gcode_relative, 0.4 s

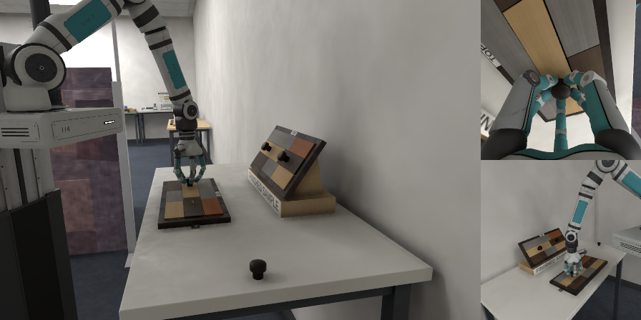R 320 366 52, 0 0 -100, -57 82 0, 29, tips 0 -22 146, 21 -7 146, 13 18 147, -13 18 147, -21 -7 146. Base. Camera 723 -730 364, -18 96 -21, 98 18 -2

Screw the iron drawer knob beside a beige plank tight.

G91 G1 X-0.3 Y-0.2 Z-0.3 A-0.1 B-0.1 C-45.6 S14.1
